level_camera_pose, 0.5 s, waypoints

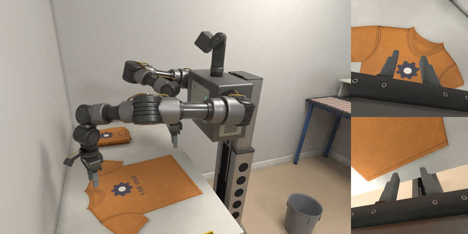R 9 581 1015, 9 99 -5, -19 6 98, 44. L -322 599 728, 0 100 0, -63 0 78, 44. Base. Camera 730, 1 39 92, 100 -2 0
R502645504509599495481506598044 L419650432500600500437500578044 B500500500

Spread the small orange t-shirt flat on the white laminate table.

B500500382
